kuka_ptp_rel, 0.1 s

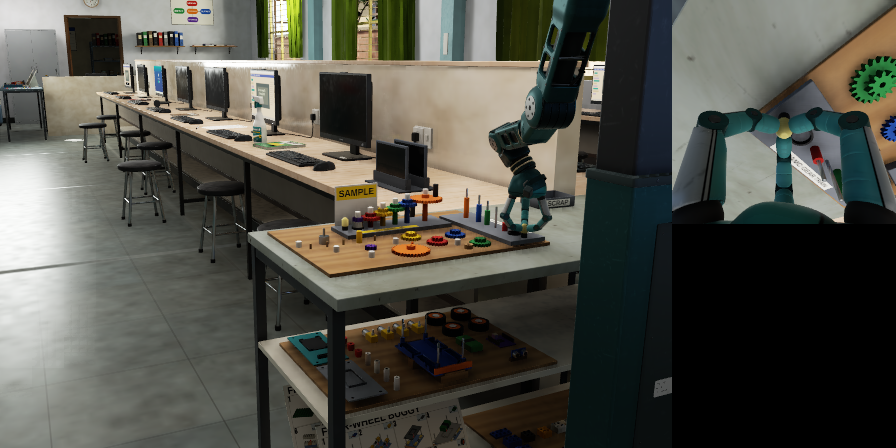R joints 16 18 58 -25 -108 -39, 389 -132 810, 0 0 -100, 92 38 0, 13, tips 0 -15 135, 13 7 135, -13 8 136. Torso joints 813. Base. Camera -959 968 1241, 89 -38 -24, -40 -92 0

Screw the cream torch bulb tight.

PTP_REL {A1 0.35, A2 0.27, A3 -0.43, A4 1.35, A5 -0.57, A6 1.84}
GRIP(15.4)
SET_thumb({thumb_x 0.0, thumb_y -1.3, thumb_z 0.1})
SET_middle({middle_x 0.0, middle_y 1.0, middle_z 0.1})
